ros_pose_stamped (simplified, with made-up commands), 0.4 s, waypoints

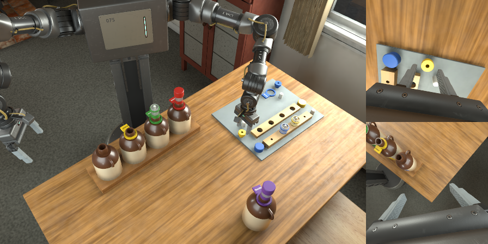R 602 -394 389, 6 25 -97, 97 -26 0, 110. L 487 447 74, 0 0 -100, -93 -36 0, 51. Base. Camera 1334 -84 1234, -63 17 -76, 26 96 0
right_pose: {position: {x: 0.6016, y: -0.3938, z: 0.3892}, orientation: {x: -0.786, y: -0.604, z: -0.102, w: 0.079}}
right_gripper: {position: 0.1100}
left_pose: {position: {x: 0.4870, y: 0.4466, z: 0.0736}, orientation: {x: 0.825, y: -0.565, z: -0.003, w: 0.000}}
left_gripper: {position: 0.0507}
base: {forward: 0.0000, left: 0.0000, turn_left: 0.000}

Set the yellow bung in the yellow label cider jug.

right_pose: {position: {x: 0.6014, y: -0.3942, z: 0.3892}, orientation: {x: -0.786, y: -0.605, z: -0.102, w: 0.079}}
left_pose: {position: {x: 0.4863, y: 0.4447, z: 0.0416}, orientation: {x: 0.828, y: -0.561, z: 0.001, w: -0.002}}
base: {forward: -0.0002, left: 0.0000, turn_left: 0.000}
